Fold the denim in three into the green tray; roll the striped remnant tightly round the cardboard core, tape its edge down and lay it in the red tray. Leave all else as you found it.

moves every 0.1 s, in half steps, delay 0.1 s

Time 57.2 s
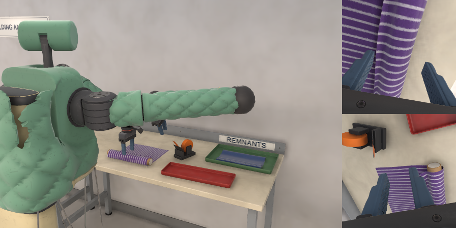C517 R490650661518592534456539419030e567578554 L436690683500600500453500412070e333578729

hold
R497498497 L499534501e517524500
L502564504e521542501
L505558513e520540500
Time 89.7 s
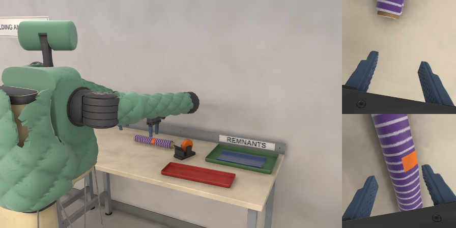C517 R472687748495599491452489413064e518603638 L417676762513599505451511413059e297572725

R504496504487500507500 L462474502491498521500
R501496499 L486488500496498510500
R501496496500500500500
L501496496
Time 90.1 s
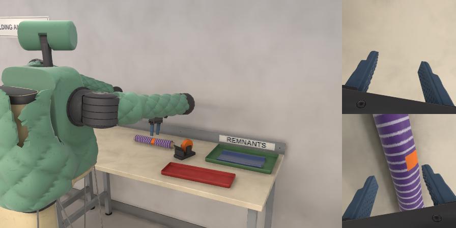C517 R472687749490598483453480414064e515604640 L410673763501600500452500412059e298569725

hold
hold
R496516490499498501500
R494532483496496502500
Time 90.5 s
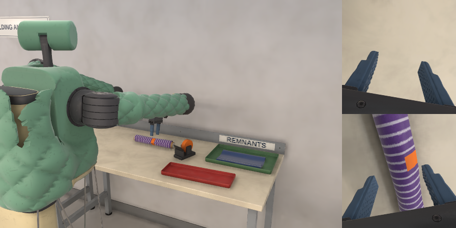C517 R472687749490598482453480414064e515605640 L410673763500600500452500412059e298569725

R493540482
R494536486
R495536487
R497532489
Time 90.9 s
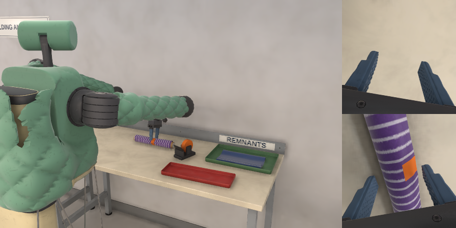C517 R471696747490598480454478414064e514609639 L410673763500600500452500412059e298569725

R498518493
hold
R501498499
R500498497500500500496
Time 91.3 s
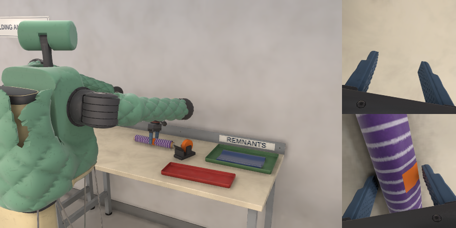C517 R470700746490598480454478414064e514611639 L410673763500600500452500412059e298569725

hold
hold
hold
R503496497501500501496
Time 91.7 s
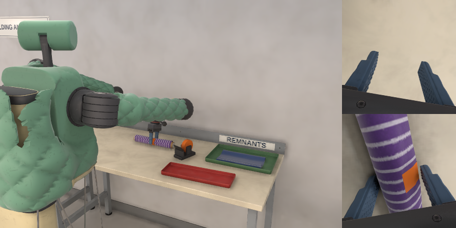C517 R470700746490597480454478414060e514611639 L410673763500600500452500412059e298569725

hold
R501496496500500500496
hold
R499496499500500500496
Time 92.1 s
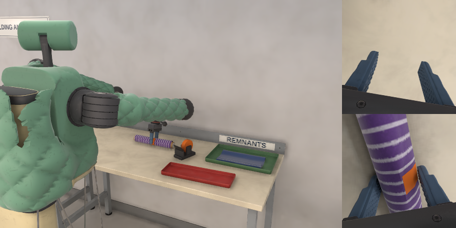C517 R470700746490597480454478414052e514611639 L410673763500600500452500412059e298569725

hold
R500496497500500500496
hold
R501496496501500499496
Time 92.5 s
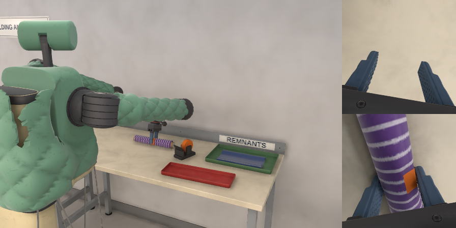C517 R470700746490597480454478414045e514611639 L410673763500600500452500412059e298569725

hold
hold
hold
R493472493504500498500
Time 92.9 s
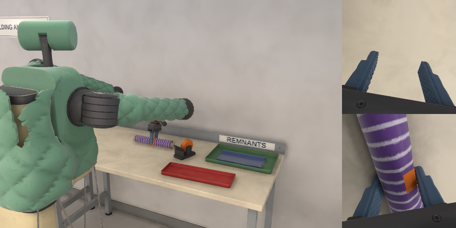C517 R470700746490598481454478414044e514611639 L410673763500600500452500412059e298569725

R484450485508500497500
R475442468510500496500
R469456448508500497500e527476484
R464466430508500497500
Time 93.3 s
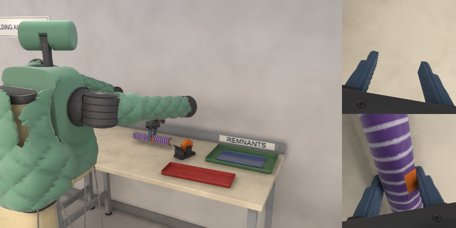C517 R466692741493599486454484413044e521604635 L410673763500600500452500412059e298569725

R460478415507500496500
R455482405506500497500
R455484402506500497500
R457486403506500497500
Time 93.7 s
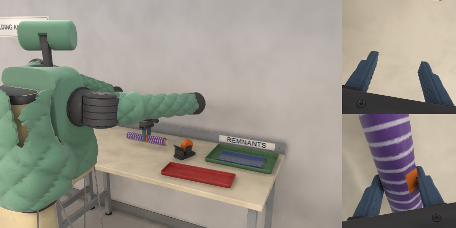C517 R458687724496600492454491412044e531600626 L410673763500600500452500412059e298569725

R457486403506500497500
R460484403506500497500
R465484403506500497500
R479484409504500498500
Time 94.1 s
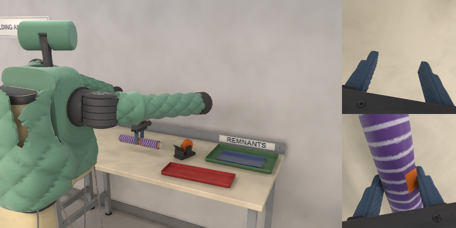C517 R449685705499600497453496412044e537598619 L410673763500600500452500412059e298570725

R498486415504498498500e526496467
R519488425e536490457
R538490428501498499500 Le516506504
R559492432
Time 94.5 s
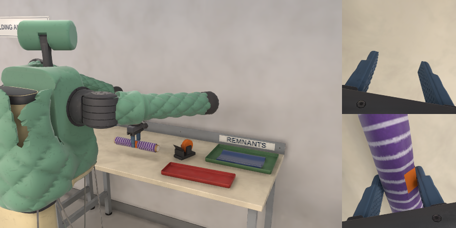C517 R449682688500600500454500411044e545596609 L410673763500600500452500412059e298570725

R575488442500498500500
R586492444
R594492446500496500500
R596492445
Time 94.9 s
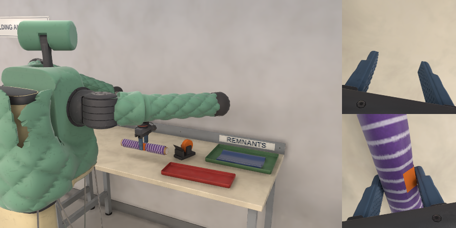C517 R465681676500600500455500410044e556593590 L410673763500600500452500412059e298569725

R594492446e539486410
R594492446500498500500e533488410
R594492446500496500500e530488407
R595492447
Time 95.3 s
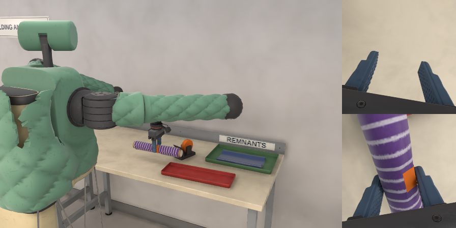C517 R484680665500600500458500409044e564590569 L410673763500600500452500412059e298569725

R588492451499498499500
R556496468499498499500
hold
hold
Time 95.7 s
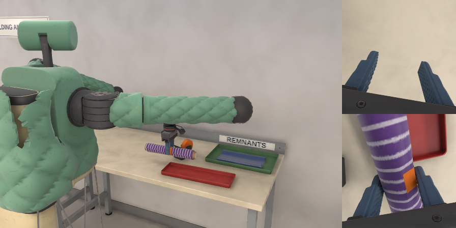C517 R499679657500600500459500409044e567589556 L411672763500600500452500412059e298569725

R497496500
hold
hold
R531502477
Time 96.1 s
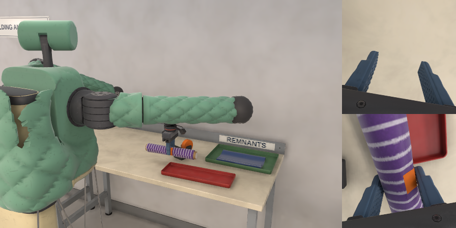C517 R499679657500600500459500409044e567589555 L411673763500600500452500412059e299569725

R565508455e508500439
R584512441e509502418
R584512441e507500421
R581512444e504500426
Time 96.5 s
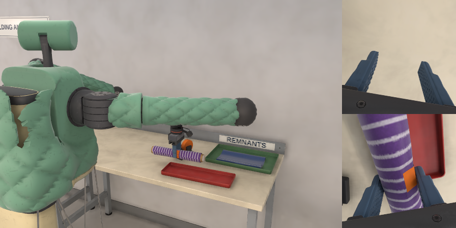C517 R512681648500600500459500409044e568589539 L411672763500600500452500412059e298569725

R582512446e503498425
R577514449
R572518450
R556530462
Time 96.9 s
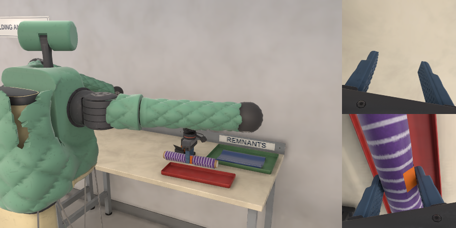C517 R528685637500600500459500409044e568589522 L411672763500600500452500412059e298569725

R536540477
R520544488
R508542494
R503536497
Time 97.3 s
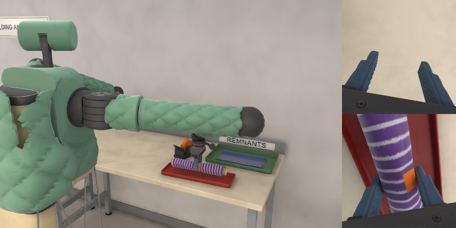C517 R536694632500600500459500409044e567592519 L411673763500600500452500412059e299570725

R499526499501498499518
R496514499
R496502499500500500500
hold
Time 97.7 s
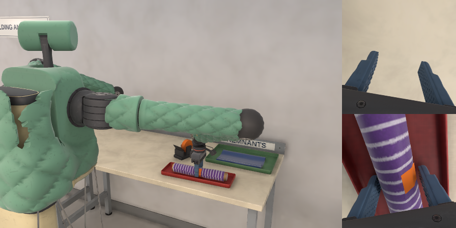C517 R536699632500600500460500408062e567593520 L411673763500600500452500412059e299569725

hold
hold
hold
hold
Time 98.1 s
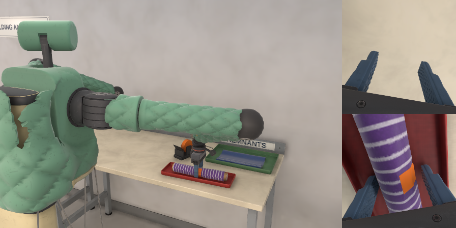C517 R536699632500600500460500409062e567593520 L411673763500600500452500412059e299569725

R496494502
Re502498518
hold
hold
hold
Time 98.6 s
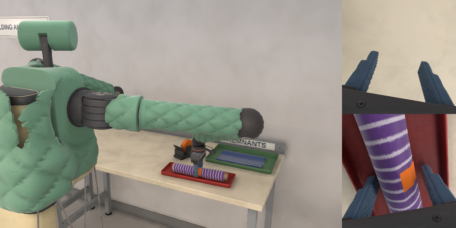C517 R536699632500600500460500409062e567592521 L411673763500600500452500412059e299569725

R497462500
R493426502500500500503
R478408512
R462416522500500500506e504478531
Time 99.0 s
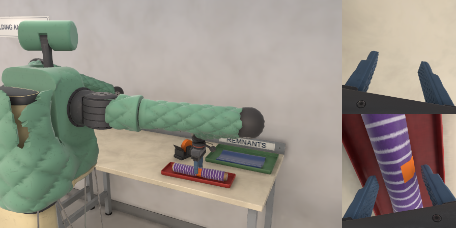C517 R536692633500600500460500409062e567591519 L411673763500600500452500412059e299569725

R448422534e504480551
R437424542500500500504e504480565
R433426544e503482572
R433426544500500500504e503480575
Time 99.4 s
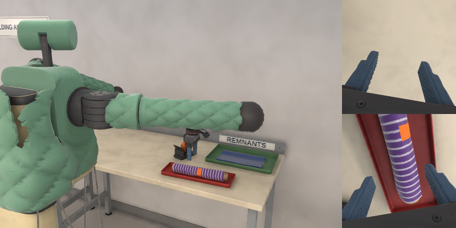C517 R524674640500600500460500408072e568585528 L411673763500600500452500412059e299570725

R433424541e500478572
R432424543500500500504e496478582
R433424544e495474584
R437432540
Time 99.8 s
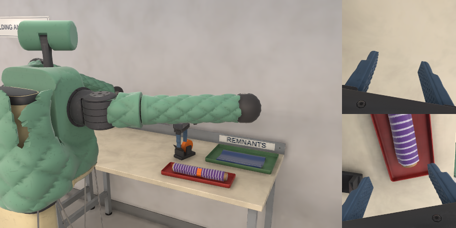C517 R513661649500600500460500409080e568581537 L411672763500600500452500412059e298569725

R460456525
R482484507
hold
hold
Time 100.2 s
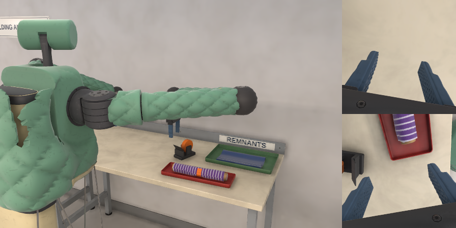C517 R504652655500600500459500409080e568577546 L411673763500600500452500412059e299569725

hold
hold
hold
R499498499
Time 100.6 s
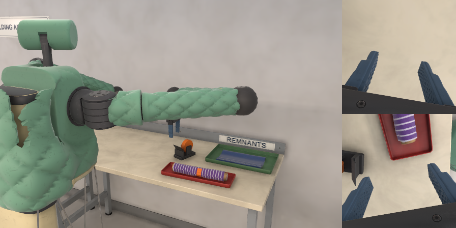C517 R504652654500600500460500409080e568577546 L411672763500600500452500412059e299569725

hold
hold
hold
hold
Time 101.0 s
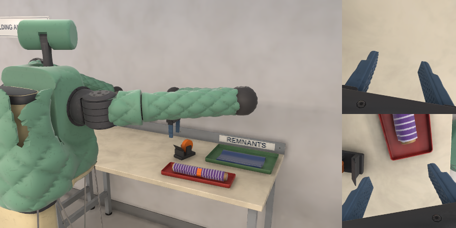C517 R504652654500600500460500409080e568577546 L411673763500600500452500412059e299569725

hold
hold
hold
hold
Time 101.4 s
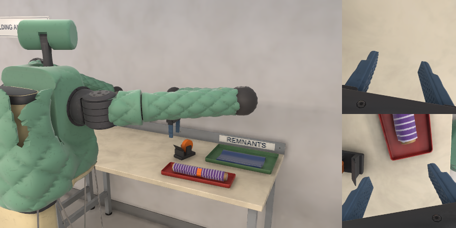C517 R504652654500600500460500409080e568577546 L411673763500600500452500412059e299569725

done
